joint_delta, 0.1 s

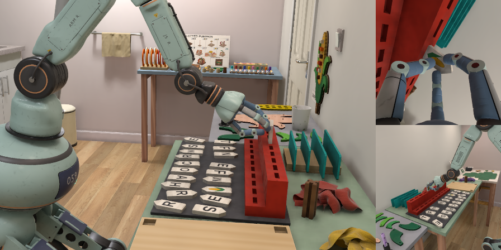R joints -3 21 121 3 -33 0, 599 29 878, 86 2 -50, 50 -3 86, 21, tips 0 -15 144, 19 7 147, -19 7 147. Torso joints 155. Base. Camera 527 -1133 1204, -12 95 -27, 99 13 2

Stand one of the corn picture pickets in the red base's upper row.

R500503500500496500485t500500500i490498496m510498496 B500500500
